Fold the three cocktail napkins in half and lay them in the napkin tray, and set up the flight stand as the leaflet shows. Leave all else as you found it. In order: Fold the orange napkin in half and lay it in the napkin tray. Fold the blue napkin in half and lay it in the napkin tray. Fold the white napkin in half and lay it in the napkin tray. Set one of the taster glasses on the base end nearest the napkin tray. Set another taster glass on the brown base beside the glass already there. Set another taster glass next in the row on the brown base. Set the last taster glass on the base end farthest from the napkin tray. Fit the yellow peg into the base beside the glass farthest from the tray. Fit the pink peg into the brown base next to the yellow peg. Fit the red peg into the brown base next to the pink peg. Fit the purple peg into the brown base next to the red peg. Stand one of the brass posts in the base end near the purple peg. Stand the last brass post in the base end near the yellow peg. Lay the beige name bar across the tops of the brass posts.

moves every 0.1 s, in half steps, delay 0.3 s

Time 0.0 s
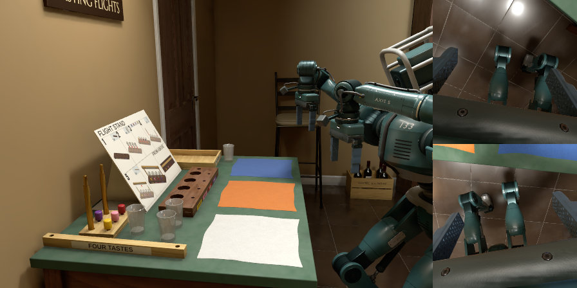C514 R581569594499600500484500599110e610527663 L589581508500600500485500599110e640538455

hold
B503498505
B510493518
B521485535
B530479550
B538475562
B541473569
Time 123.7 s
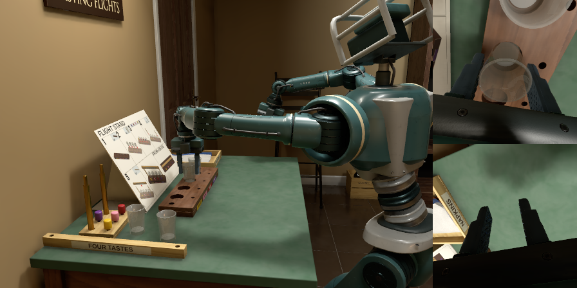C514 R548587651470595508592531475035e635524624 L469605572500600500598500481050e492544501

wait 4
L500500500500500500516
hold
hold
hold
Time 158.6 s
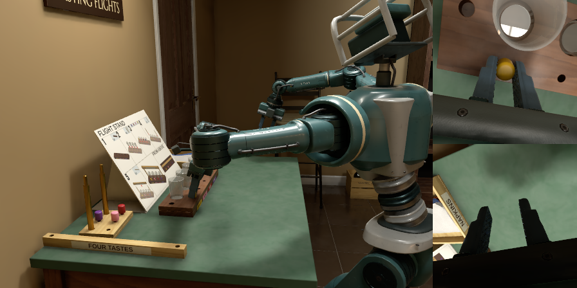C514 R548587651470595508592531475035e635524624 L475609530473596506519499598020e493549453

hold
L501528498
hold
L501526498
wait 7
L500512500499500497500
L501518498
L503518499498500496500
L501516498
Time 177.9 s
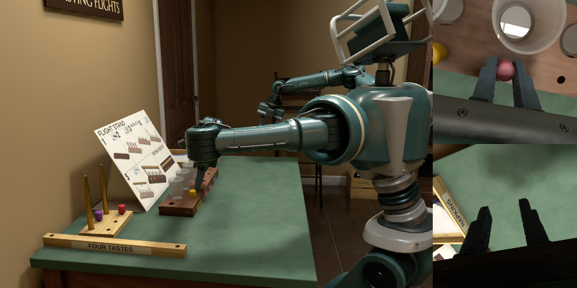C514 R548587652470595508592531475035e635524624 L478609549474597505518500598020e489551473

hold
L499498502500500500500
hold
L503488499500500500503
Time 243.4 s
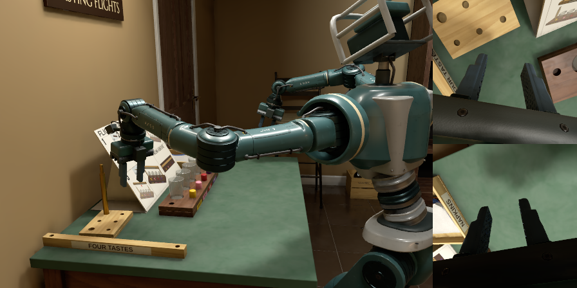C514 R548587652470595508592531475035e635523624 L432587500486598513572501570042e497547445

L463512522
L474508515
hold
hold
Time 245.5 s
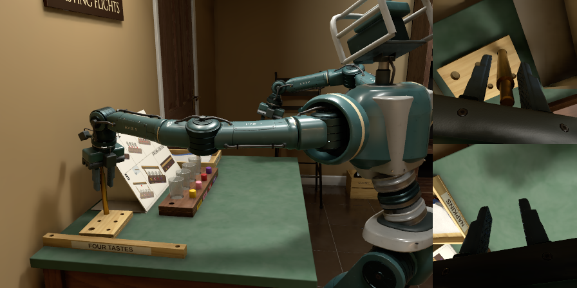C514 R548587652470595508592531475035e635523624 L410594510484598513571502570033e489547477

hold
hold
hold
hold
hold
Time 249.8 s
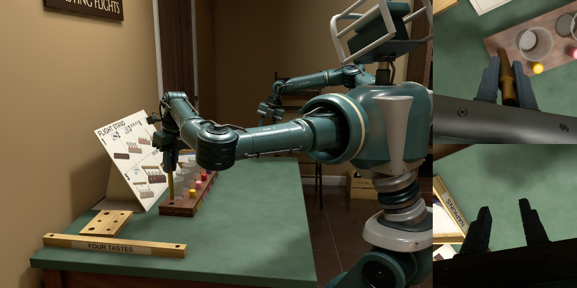C514 R548587652470595508592531475035e635523624 L459584520484598514572502569015e497547445

L499508497
L500506500
L500506500
L500508500
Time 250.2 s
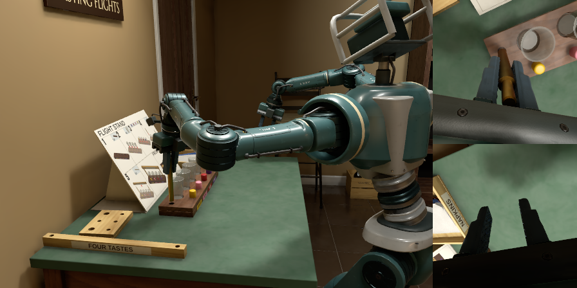C514 R548587652470595508592531475035e635523624 L459586519484598514572502569015e497547444

L500508500
L500508500
L500506500
L500506500
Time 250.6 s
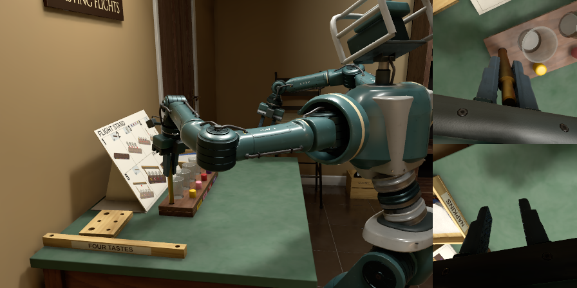C514 R548587652470595508592531475035e635523624 L459587519484598514572502569015e497547444

L500508500
L500508500
L500508500
L500506500
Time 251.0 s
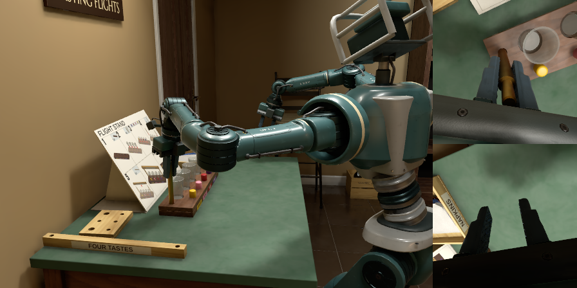C514 R548587652470595508592531475035e635523624 L459589519484598514572502569015e497547444

L500506500
L500506500
L502508501
L502508501
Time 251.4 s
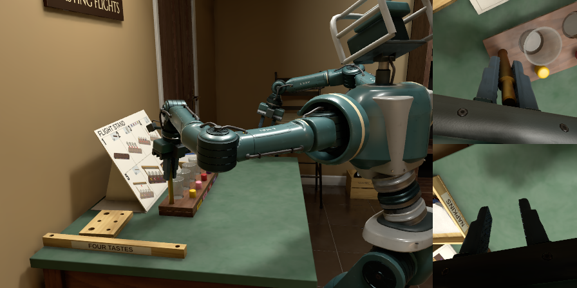C514 R548587652470595508592531475035e635523624 L459590519484598514572502569015e497547444

L500510500
L500500500
hold
hold
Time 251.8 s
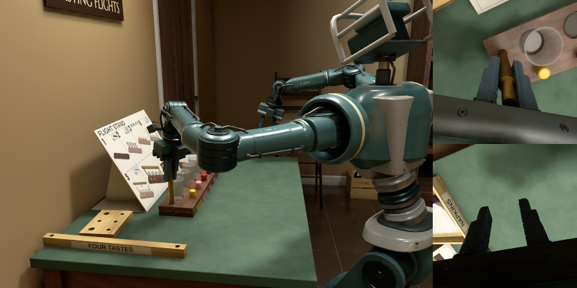C514 R548587651470595508592531475035e635523624 L459591519483598514572502569015e497547444

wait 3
L500500500500498500504
hold
L500500500500500500510
L500500500500500500507
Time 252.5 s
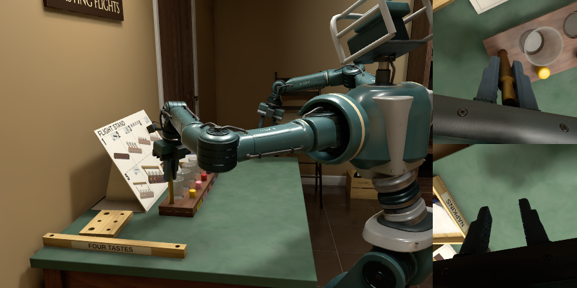C514 R548587652470595508592531475035e635523624 L459591519484598514572502569015e497548444

hold
hold
L500500500500502500518
hold
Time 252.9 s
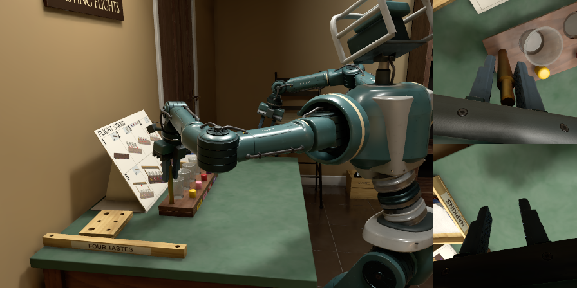C514 R548587652470595508592531475035e635523624 L459591519484598514571502570022e497548444

hold
hold
L507494493500498500503
L520482479
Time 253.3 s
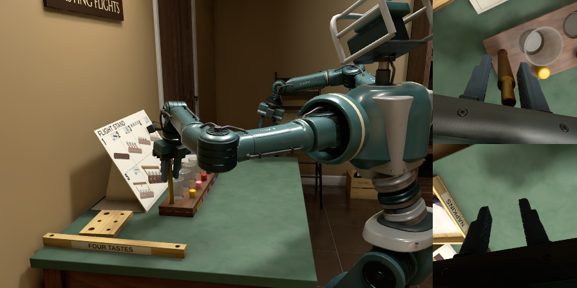C514 R548587652470595508592531475035e635523624 L459591519484598514572502569037e497548444

L531472470500500500503
L534470465
L527476472
hold
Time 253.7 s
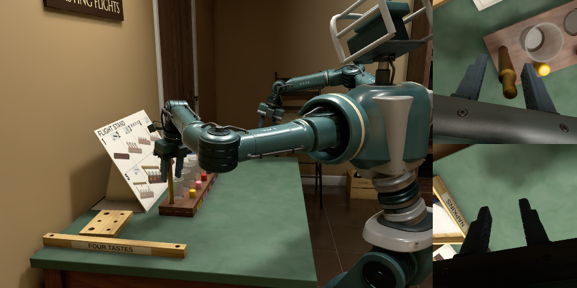C514 R548587652470595508592531475035e635523624 L462589516484598514571502570046e499547440

L502498497
hold
hold
hold
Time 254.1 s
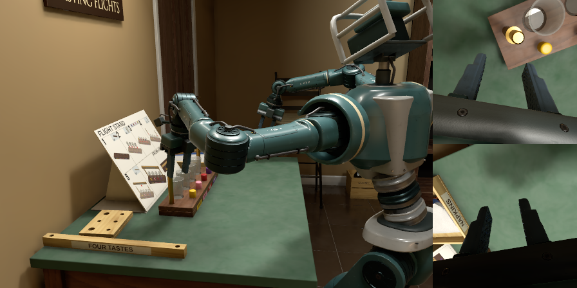C514 R548587651470595508592531475035e635523624 L466585512484598514572502570046e502546436

L480502468498488496500
L460502435495476492503
L450504417495470492500
L452504418495470492500
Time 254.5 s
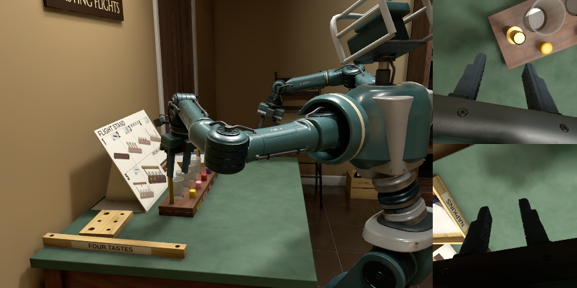C514 R548587652470595508592531475035e635523624 L466585512484598514571502570046e502546436

L451504420494470491500
L451502420494470491503
L451504420494470494500
L451506420494470494500
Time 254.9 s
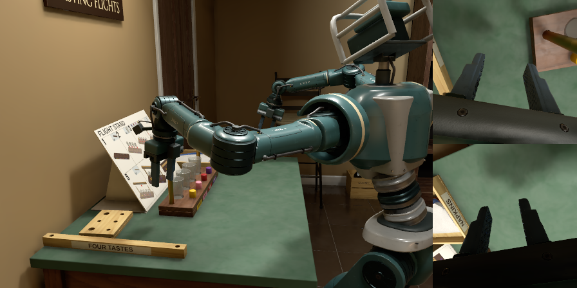C514 R548587652470595508592531475035e635523624 L455586493489599506552501585049e505545431

L448518432495474492500
L445532449497480493500
L444542458497484493500
L444542458498486496500
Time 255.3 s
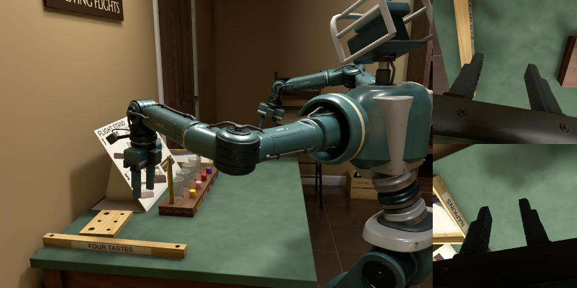C514 R548587651470595508592531475035e635523624 L446587478492600501535501593052e506544430

L442540457498484496500
L447536460498484496500
L467524474
hold
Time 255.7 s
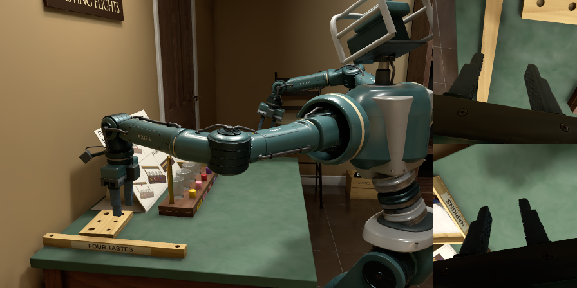C514 R548587652470595508592531475035e635523624 L434595468497600499524501597052e503546434

hold
hold
L497526501500500500496
L494554501500500500492
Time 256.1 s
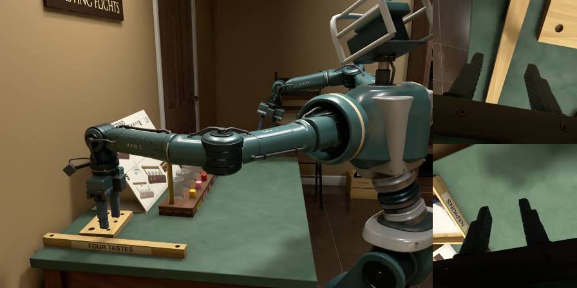C514 R548587652470595508592531475035e635523624 L429599464499600499519502598052e499548440

L494568501500502500500
L497564501500502500491
L500548500
L500532500
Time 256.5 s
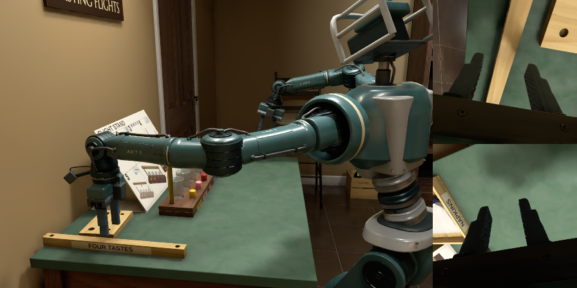C514 R548587652470595508592531475035e635523624 L428606464499600498519502598052e499549440

L499524502
L497522501
L500514500
hold
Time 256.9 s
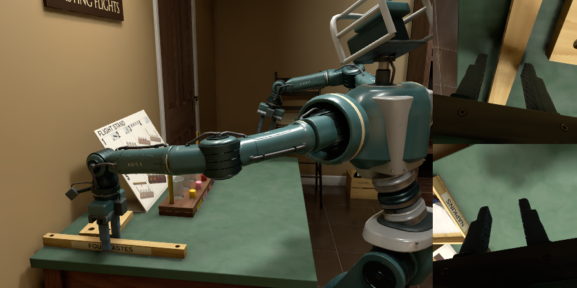C514 R548587652470595508592531475035e635523624 L428615464499600498520502598043e499551441

L500500500
hold
L500500500500500500460
L500500500500500500460
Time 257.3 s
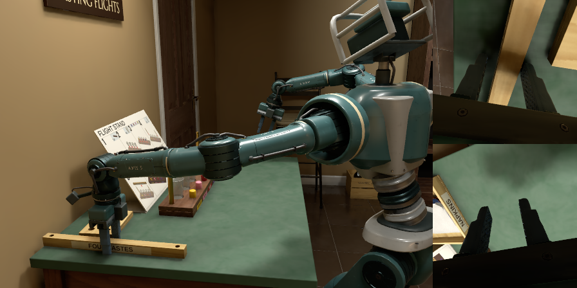C514 R548587652470595508592531475035e635523624 L428617464499600498520502598043e498551442

L500500500500500500462
hold
hold
hold
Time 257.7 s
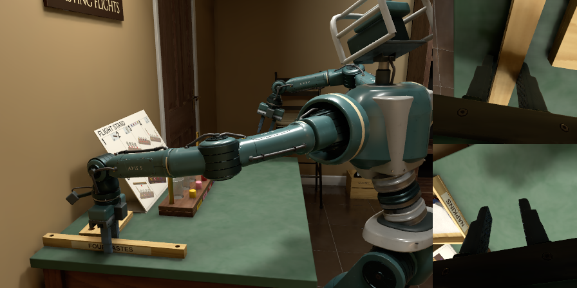C514 R548587652470595508592531475035e635523624 L428617464499600498520502598024e498552442

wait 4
L501500498
hold
hold
hold
L500482500
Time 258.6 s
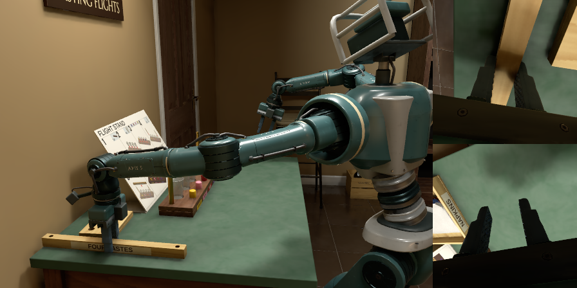C514 R548587652470595508592531475035e635523624 L428617464499600499520502598023e498551442

L500462500
L501450498
L504448500500502500500
L513438501500510500500
L523428500500516500500
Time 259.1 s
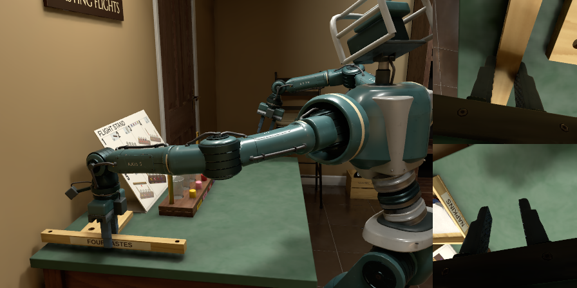C514 R548587652470595508592531475035e635523624 L428611464499600498520502598023e499550441

L531424500500520500500
L532424501500522500500
L532424501500522500500
L532426501500522500500
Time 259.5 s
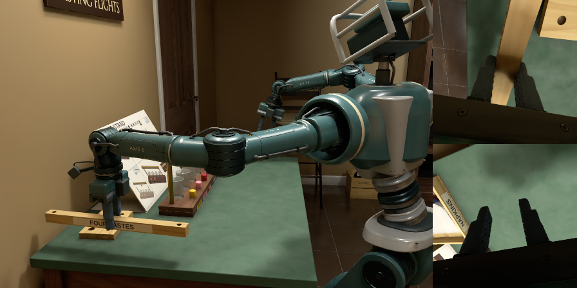C514 R548587652470595508592531475035e635523624 L431599464499600499527502596023e501548438

L527442505498524499500
L524460510498528499500
L522470514500530500500
L524470515500530500500
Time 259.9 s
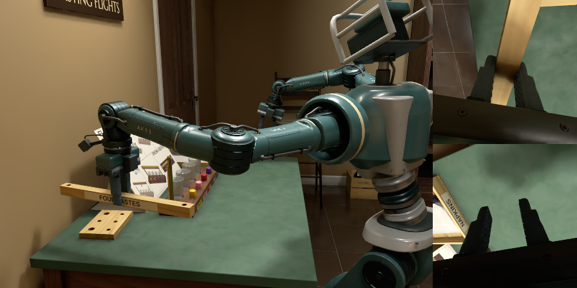C514 R548587652470595508592531475035e635523624 L438584464498600499542502591023e504545433

L524470515500530500500
L524470515499530497500
L523470512499530497500
L522470514500530500500
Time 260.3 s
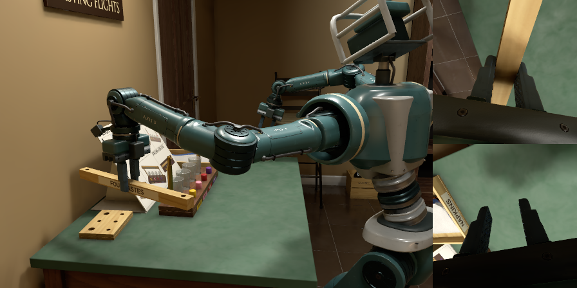C514 R548587651470595508592531475035e635523624 L443577467498600498561503579023e505544432

L522470514500530500500
L522470514500530500500
L519478512500524500500
L512486507500516500500
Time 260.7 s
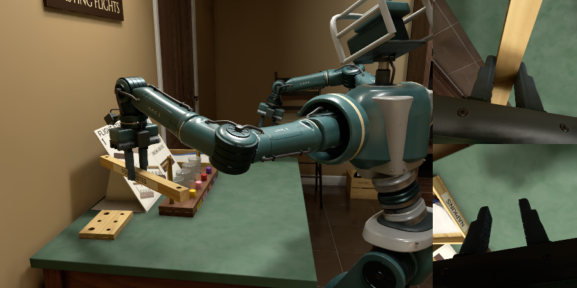C514 R548587652470595508592531475035e635523624 L447571470498600498577503564023e505544431

L510490504501510498500
L510490504501510498500
L508490505500510500500e501494498
L506492509500510500500e498498503
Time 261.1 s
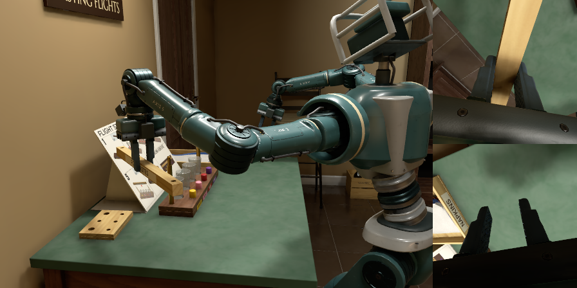C514 R548587652470595508592531475035e635523624 L451567472499600498586502551023e505544432

L504496512500508500500e496502507
L505500515501508498500e495504508
L505500515501508498500e496502507
L505500515500506500500e497502505
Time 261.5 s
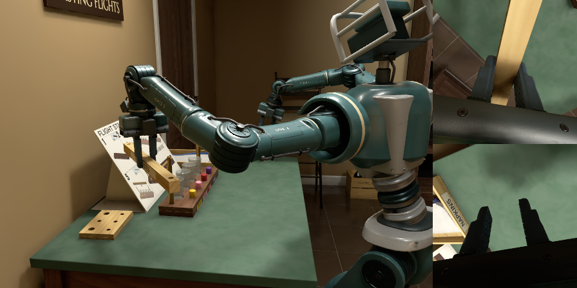C514 R548587651470595508592531475035e635523624 L452565473499600499589502545023e505543432

L503498514500506500500e498504503
L503498514500508500500e497504505
L504498517500508500500e497506505
L505496529500512500500e493508512
